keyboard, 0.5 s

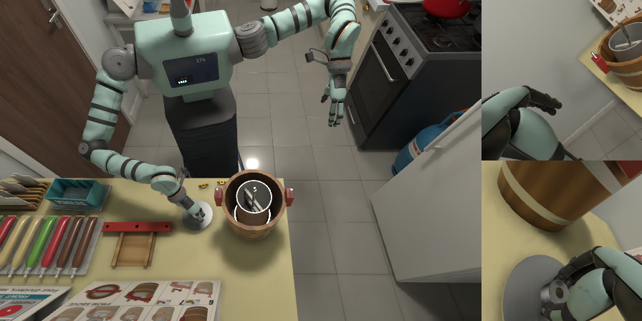R -177 823 290, 0 100 0, 76 0 -65, 25, tips 13 20 104, 18 58 105, 4 58 105. L 258 513 501, 0 100 -1, -8 1 100, 81, tips 13 10 103, 18 -89 104, 3 -90 105. Base. Camera 1608, -1 84 54, 100 2 0

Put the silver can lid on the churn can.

R> r43 x15 thumb -1 2 0 index 0 -1 -1 middle -1 -1 -1
